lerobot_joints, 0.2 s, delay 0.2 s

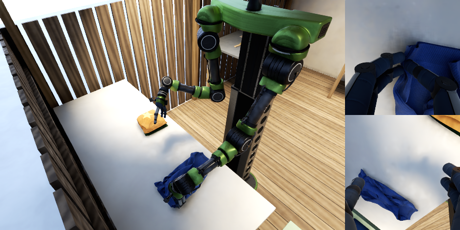R joints 41 -18 128 59 -84 115, 404 -305 203, 34 21 -92, -78 -49 -40, 118, tips 0 -68 145, 12 67 146, -12 67 147. L joints -3 24 60 33 -78 92, 621 153 40, 3 12 -99, 10 -99 -12, 0, tips 0 10 145, 12 -5 147, -12 -4 147. Torso joints 747. Base. Camera 919 590 1134, -43 -62 -66, -79 61 -5
{"right_j1.pos": 40.8, "right_j2.pos": -18.2, "right_j3.pos": 127.7, "right_j4.pos": 59.3, "right_j5.pos": -84.3, "right_j6.pos": 115.2, "right_grip.pos": 94, "right_thumb_x.pos": 0.0, "right_thumb_y.pos": -68.4, "right_thumb_z.pos": 145.5, "right_index_x.pos": 11.5, "right_index_y.pos": 67.5, "right_index_z.pos": 146.5, "right_middle_x.pos": -11.5, "right_middle_y.pos": 66.8, "right_middle_z.pos": 146.6, "left_j1.pos": -2.7, "left_j2.pos": 24.3, "left_j3.pos": 59.8, "left_j4.pos": 33.4, "left_j5.pos": -78.3, "left_j6.pos": 92.2, "left_grip.pos": 0, "left_thumb_x.pos": 0.0, "left_thumb_y.pos": 10.2, "left_thumb_z.pos": 145.3, "left_index_x.pos": 11.5, "left_index_y.pos": -4.7, "left_index_z.pos": 147.0, "left_middle_x.pos": -11.5, "left_middle_y.pos": -3.7, "left_middle_z.pos": 147.0, "t1.pos": 747.3, "forward.pos": 0.0, "left.pos": 0.0, "turn_left.pos": 0.0}

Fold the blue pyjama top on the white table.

{"right_j1.pos": 40.8, "right_j2.pos": -18.2, "right_j3.pos": 127.7, "right_j4.pos": 59.3, "right_j5.pos": -84.3, "right_j6.pos": 115.2, "right_grip.pos": 94, "right_thumb_x.pos": 0.0, "right_thumb_y.pos": -67.8, "right_thumb_z.pos": 145.3, "right_index_x.pos": 11.5, "right_index_y.pos": 67.2, "right_index_z.pos": 146.5, "right_middle_x.pos": -11.5, "right_middle_y.pos": 66.4, "right_middle_z.pos": 146.4, "left_j1.pos": -11.3, "left_j2.pos": 23.2, "left_j3.pos": 63.7, "left_j4.pos": 18.4, "left_j5.pos": -75.4, "left_j6.pos": 101.7, "left_grip.pos": 0, "left_thumb_x.pos": 0.0, "left_thumb_y.pos": -13.6, "left_thumb_z.pos": 132.0, "left_index_x.pos": 11.5, "left_index_y.pos": 15.2, "left_index_z.pos": 136.2, "left_middle_x.pos": -11.5, "left_middle_y.pos": 16.5, "left_middle_z.pos": 135.6, "t1.pos": 747.3, "forward.pos": -0.1, "left.pos": 0.0, "turn_left.pos": 0.0}
